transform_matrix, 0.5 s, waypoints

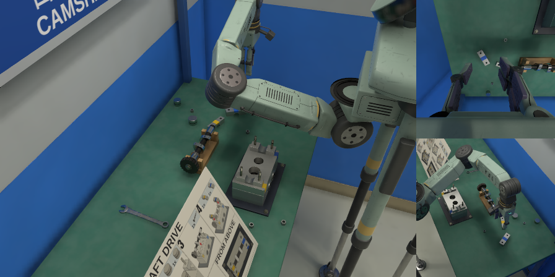R 589 -235 235, -1 0 -100, 0 100 0, 55. Base. Camera 265 903 945, 29 -68 -67, -93 -37 -3
matrix: -1.000 0.001 -0.010 0.589 0.001 1.000 0.001 -0.235 0.010 0.001 -1.000 0.235; gripper: 0.055
base: 0.000 0.000 0.000

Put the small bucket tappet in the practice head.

matrix: -1.000 0.001 0.000 0.769 0.001 1.000 -0.001 -0.224 0.000 -0.001 -1.000 0.155; gripper: 0.047
